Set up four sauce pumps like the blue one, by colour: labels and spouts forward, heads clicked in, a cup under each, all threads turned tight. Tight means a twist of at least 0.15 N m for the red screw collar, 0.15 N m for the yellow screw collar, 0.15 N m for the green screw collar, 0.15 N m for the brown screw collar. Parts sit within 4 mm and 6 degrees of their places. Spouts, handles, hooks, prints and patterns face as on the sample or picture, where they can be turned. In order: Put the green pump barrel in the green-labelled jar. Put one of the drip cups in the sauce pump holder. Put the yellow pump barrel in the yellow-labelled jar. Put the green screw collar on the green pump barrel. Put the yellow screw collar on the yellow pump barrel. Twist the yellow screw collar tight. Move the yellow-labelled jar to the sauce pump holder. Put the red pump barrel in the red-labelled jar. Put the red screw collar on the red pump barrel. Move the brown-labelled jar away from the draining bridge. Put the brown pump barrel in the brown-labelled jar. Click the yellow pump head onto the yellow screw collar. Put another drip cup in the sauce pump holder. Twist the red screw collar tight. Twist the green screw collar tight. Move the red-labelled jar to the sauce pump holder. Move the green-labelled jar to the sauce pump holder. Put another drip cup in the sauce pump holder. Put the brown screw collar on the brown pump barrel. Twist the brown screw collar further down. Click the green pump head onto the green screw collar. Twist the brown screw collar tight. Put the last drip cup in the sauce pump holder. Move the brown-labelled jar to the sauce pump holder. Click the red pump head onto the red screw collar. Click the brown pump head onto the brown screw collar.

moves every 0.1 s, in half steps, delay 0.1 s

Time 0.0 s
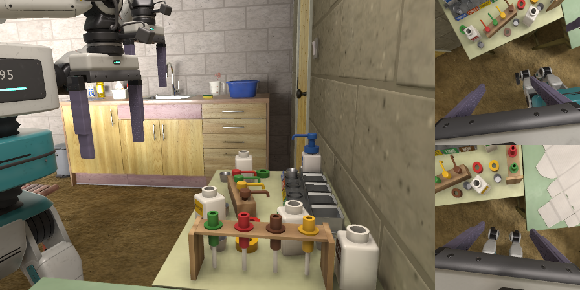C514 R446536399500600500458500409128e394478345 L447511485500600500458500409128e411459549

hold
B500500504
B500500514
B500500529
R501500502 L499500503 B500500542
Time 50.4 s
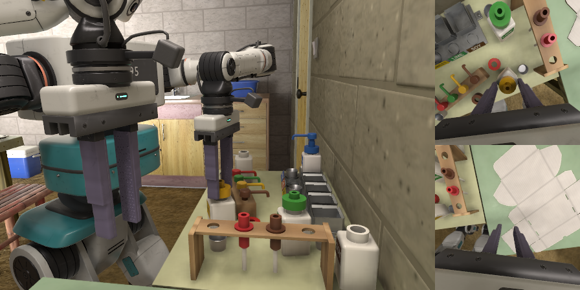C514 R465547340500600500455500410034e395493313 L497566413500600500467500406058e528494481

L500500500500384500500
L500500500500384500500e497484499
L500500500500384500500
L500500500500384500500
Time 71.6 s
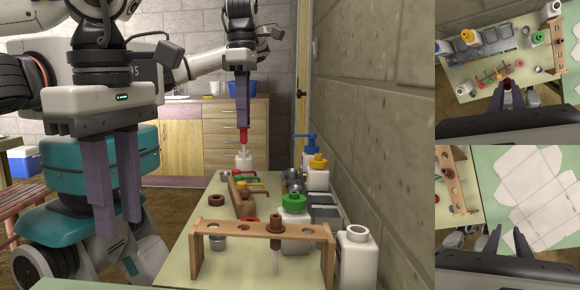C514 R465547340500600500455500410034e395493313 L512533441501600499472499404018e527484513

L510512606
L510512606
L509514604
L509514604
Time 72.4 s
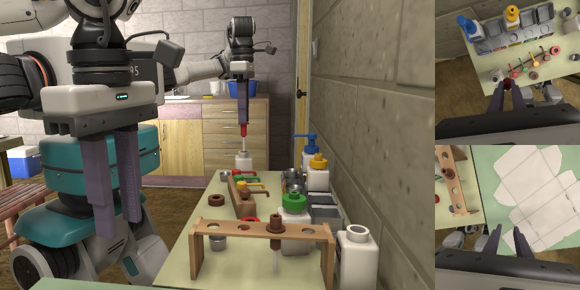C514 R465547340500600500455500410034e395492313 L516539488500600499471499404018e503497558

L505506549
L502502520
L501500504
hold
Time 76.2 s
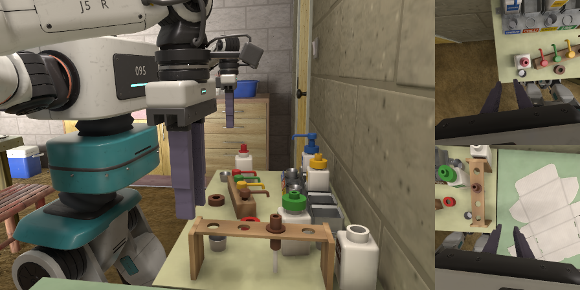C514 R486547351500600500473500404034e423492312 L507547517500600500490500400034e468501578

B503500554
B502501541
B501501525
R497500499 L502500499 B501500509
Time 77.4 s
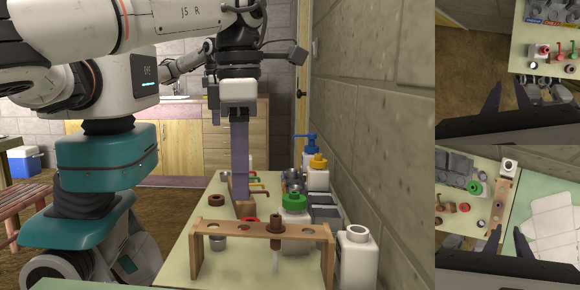C514 R505547365500600500491500400034e449492315 L495548531500600500511500401034e446501585

R549518502500504500500 L514516422500470500500
R559520501 L515518407500468500500
R566522503500504500500 L516520401500468500500
R570524502500504500500 L516520401498468501500e604496445
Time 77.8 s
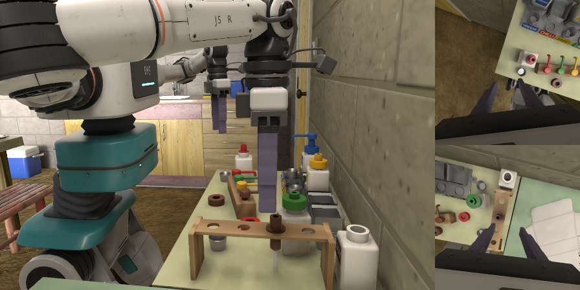C514 R516551365500600500488500401069e457493318 L498551513500600501533501406060e463500580

R572524503499504498500 L516520401498468501500e598494438
R572524503499504498500 L516520401497468499500e593498427
R572524503 L515520399497468499500e585502423
R572524503501504497500 L516520401498468501500e577502418
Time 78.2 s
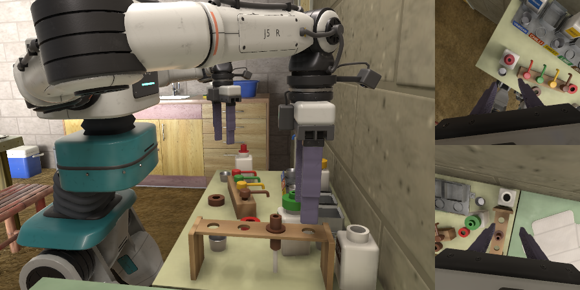C514 R532557366499600500485500401069e468493324 L501556491500600501555501416060e487499566

R566522503 L517518400498468501500e569502412
R559520501499504498500 L516520401499468498500e560502410
R546516500 L516520401499468498500e551506409
R536512501499504498500 L518520402497468499500e541502408
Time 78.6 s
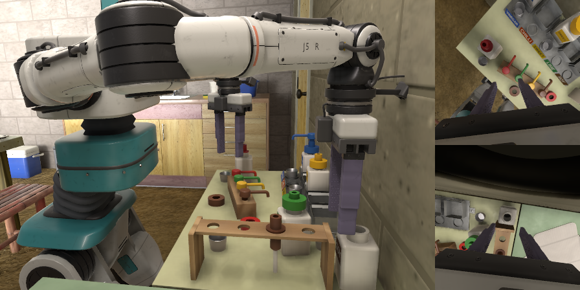C514 R546562367499600500483500402069e478495332 L505560469500600501574501432060e503500546

R520506502 L516520403497468499500e532502408
R506502500 L516518401497468499500e526508408
L516518401497468499500
L518520402499468498500
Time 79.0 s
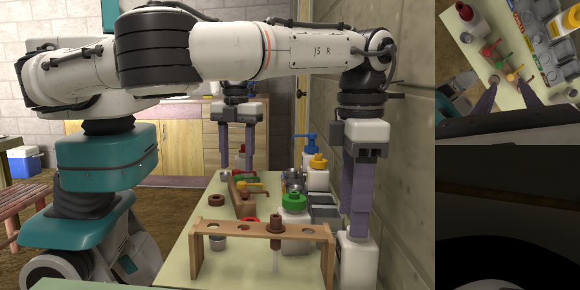C514 R550563367500600500481500402069e481496336 L508564450500600501586501450060e511501524

L518522402498468501500
L516526403497468499500
L515542414499468498500
L514558429497470499500
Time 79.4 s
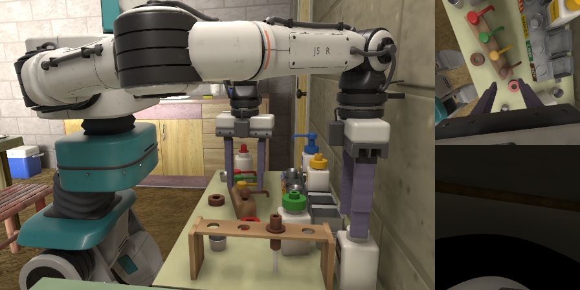C514 R550563367500600500481500402069e481495335 L512570425500600501597501475060e513503503

L510562457497470499500
L507556483497470499500
L505534496497482499500
hold
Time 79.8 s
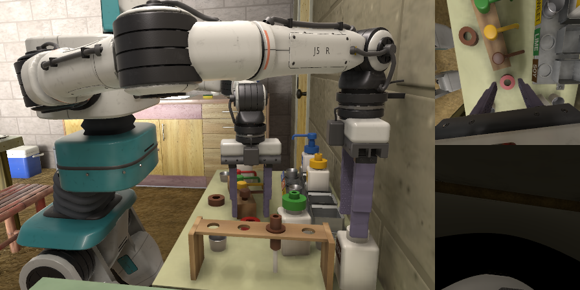C514 R550563367500600500481500402069e481495335 L513583417500600500600500497060e511510492

L501500502500498500500
hold
hold
L500510500
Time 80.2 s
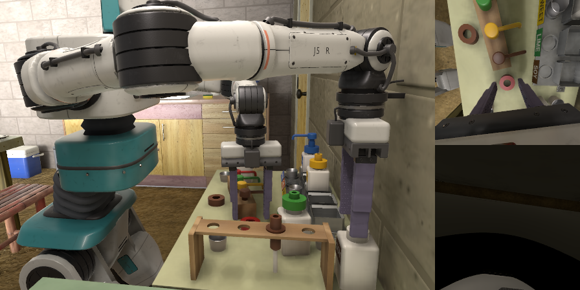C514 R550563367500600500481500402069e481495335 L514583417500600500600500499060e511510492

L497522499
L497526499500502500500
L499524498500502500478
L499514498
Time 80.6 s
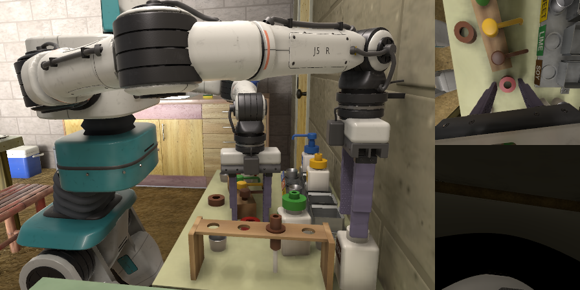C514 R550563367500600500481500402069e481495335 L513588417500600500600500498060e511512492

hold
hold
hold
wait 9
L500496500
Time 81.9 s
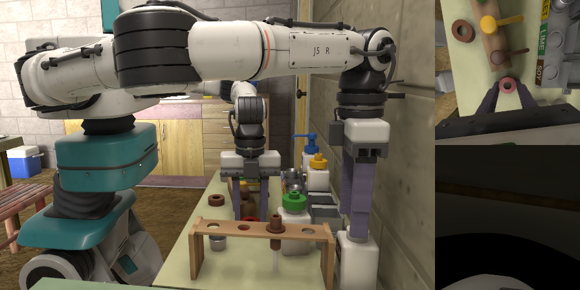C514 R550563367500600500481500402069e481495335 L513589417500600500600500498046e510513492

L500468500
L501438504500492500500
L501420516500454500500
L499416532500414500500
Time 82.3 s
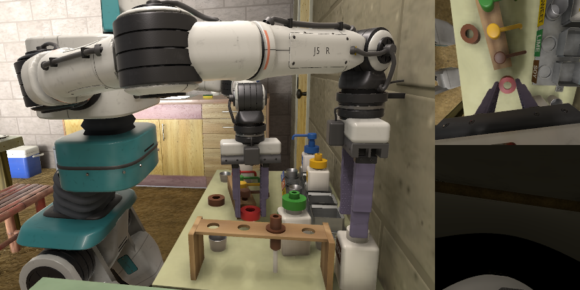C514 R550563367500600500481500402069e481495335 L513580418500600500600500505046e511510492

L504426553500396500500
L505442572503392501500
L503460585501392502500
L504474593501394502500
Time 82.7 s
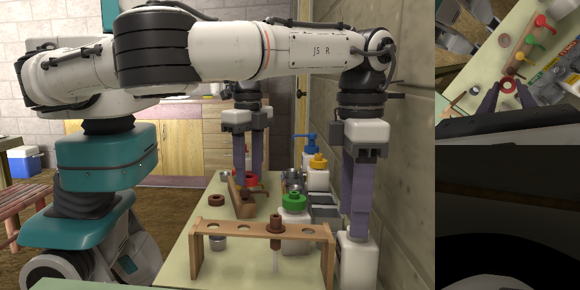C514 R550563367500600500481500402069e481495335 L514564431500600499567500574046e513502504

L505484597503394501500
L506486594503392501500
L506486594501392502500
L505486597501394502500
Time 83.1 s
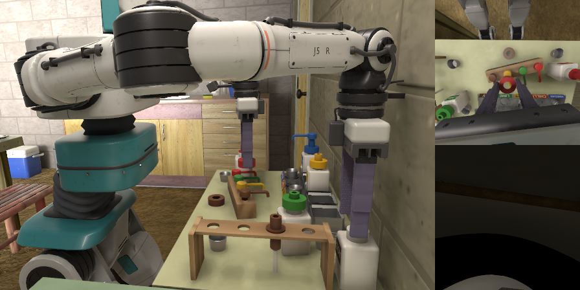C514 R550563367500600500481500402069e481495335 L515560452500600499491501600046e511500524

L504486595503394501500
L504486595503392501500
L504486595503392501500
L504486595501394502500
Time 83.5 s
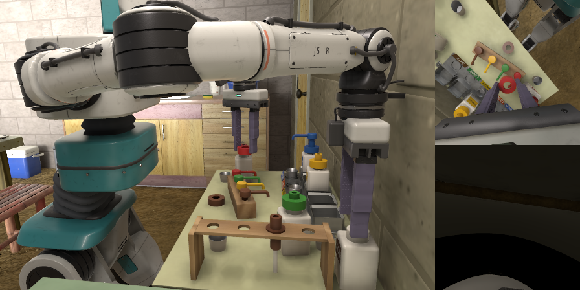C514 R550563367500600500481500402069e481495335 L516557473500600500421501561046e504498545

L506486594501394502500e443488578
L506488592503400501500
L504502574503438501500
L504516553
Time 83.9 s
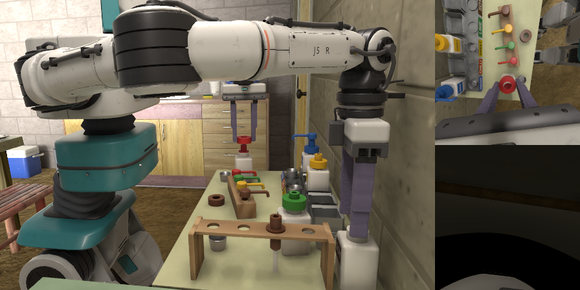C514 R550563367500600500481500402069e481495335 L517555494500600500400500490046e491497562

R500500500 L501514529
hold
hold
hold
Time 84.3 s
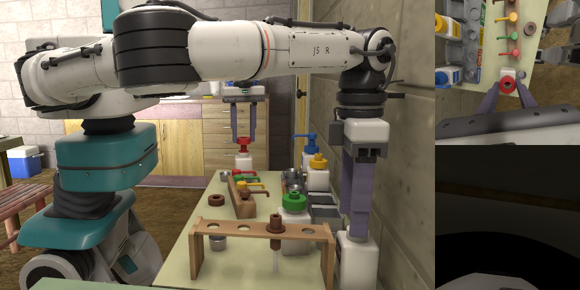C514 R550563367500600500481500402069e481495335 L517557499500600500401500487046e486498567

R500516500 L500512500
R498532501 L501522502
R498540501 L500526500499498498500
R498540501 L500524500
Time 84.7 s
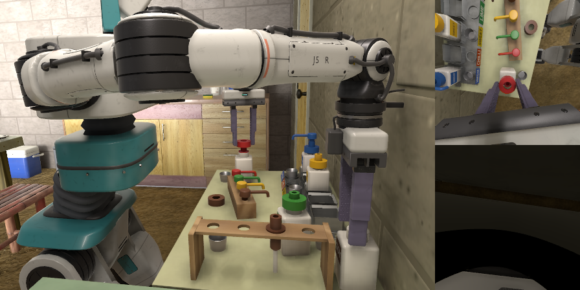C514 R549567367500600500481500402069e481497335 L517560499500600500401500487046e486499567

R498540501 L500524500
R498536501500500500480e500508500 L500522500500508500500
R498520501 L500516500500550500500
L500508500500594500500
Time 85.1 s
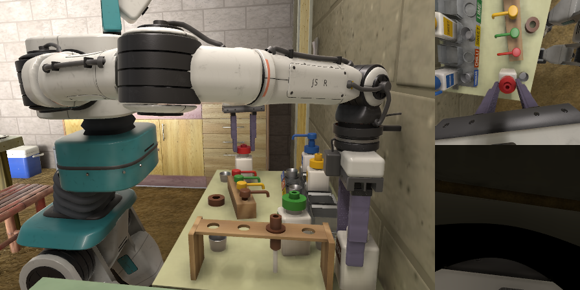C514 R549575367500600500481500402069e481500335 L517564499500600500400500494046e486501567

L500510500500614500500
L500510500500618500500e502500499
L500510500500618500500e500500500
L500510500500616500500
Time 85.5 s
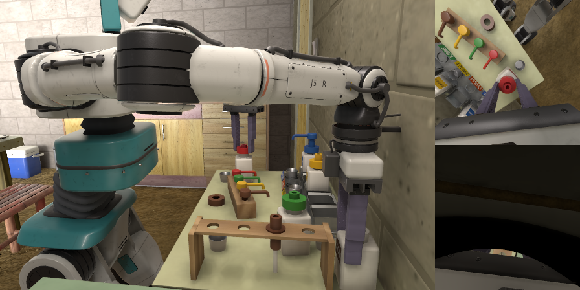C514 R549575367500600500481500402055e481500335 L517565499500600500430500571046e486502567

R502500499500500500493 L500510500500616500500
R502500499500500500504 L500510500500618500500
L500510500500618500500e502500499
R501496502 L500510500500618500500e502498499
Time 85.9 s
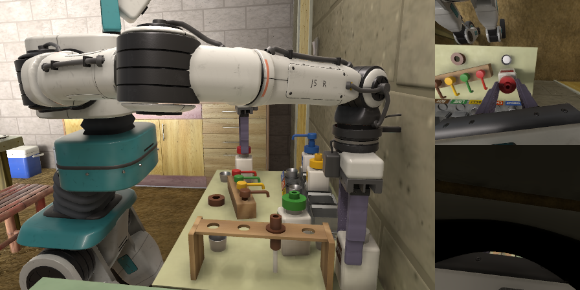C514 R549575367500600500481500402055e481500335 L517565499500600500511500599046e486502567

R501468502 L501510502500618500500
R500436500 L501510502500618500500
R502412499 L501510502500618500500
R501400502501498502500 L501510502500618500500e501500502
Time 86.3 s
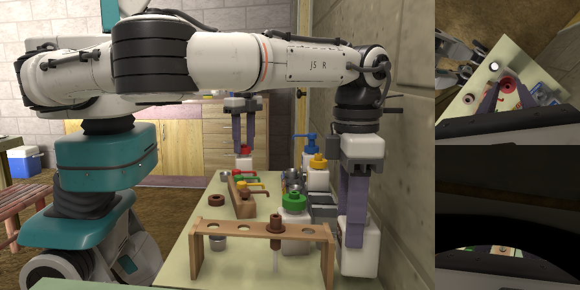C514 R549568367500600500481500402055e481497335 L517565499500600500578500563046e486502567

R492394509501496502500 L501510502499618498500e499498503
R482398516 L501510502499618498500e500502500
R461416535498498501500 L501510502500616500500e500504500
R440440550498496501500 L501510502500616500500e498504501
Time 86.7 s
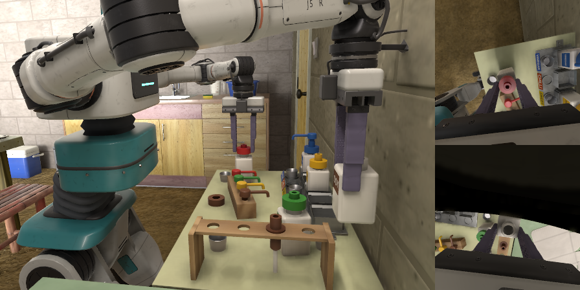C514 R546543370500600500483500401055e480488335 L517565499500600500595500468046e486502567

R427466560501496502500 L501510502499618498500e500502500
R418488565e479486486 L501510502499618498500
R416500568501498502500 L501510502499618498500
R417506570501496502500 L501510502500618500500
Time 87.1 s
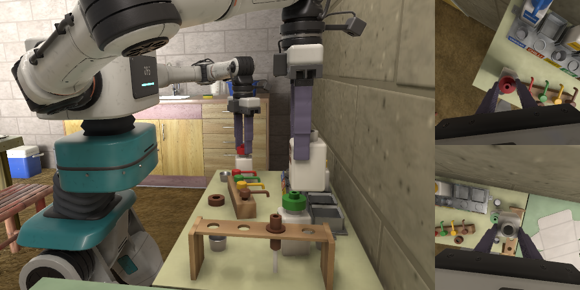C514 R529536383501600499485499401055e476484333 L517565499500600500535500406046e486502567

R420520567 L501510502500618500500
R425540563503498501500 L501508502500618500500
R442568549503498501500 L501506502500618500500e499496503
R462592533503498503500 L501504502500608500500
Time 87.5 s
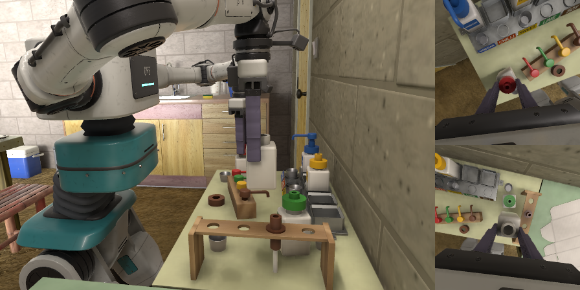C514 R512542396501600499488499401055e475484332 L517565499500600500448500414046e486503567

R480606517503496503500e508536498 L500504500500568500500
R494606506e508542500
R501590502500498500500e508540500
R500568500499498498500e504528499 L500504500500502500512
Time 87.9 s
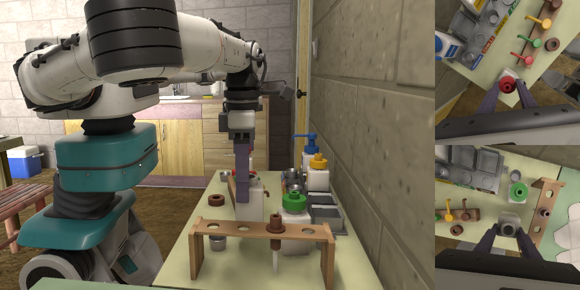C514 R508562400499600500490500401055e477492331 L517565499500600500419500442046e486502567

R500536500499498498500
R500510500
hold
L500498500
